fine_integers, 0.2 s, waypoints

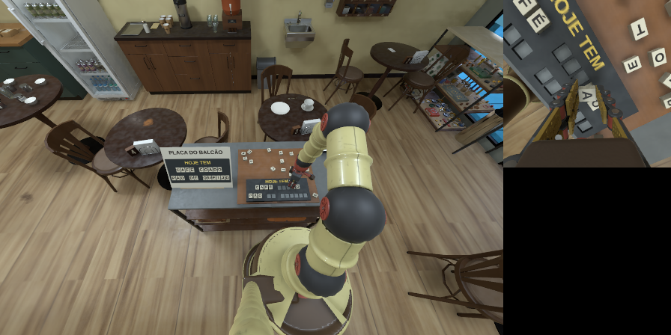R 502 -89 82, 0 0 -100, 86 -51 0, 30. Base. Head -2 59. Camera 47 188 1069, 51 -1 -86, -3 -100 0
50245,-8872,8221,27315,15518,30,2952,0,0,0,-262,10338

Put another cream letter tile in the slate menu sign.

49901,-7129,7866,24035,20240,13,2576,-4,-25,-2,-284,10330
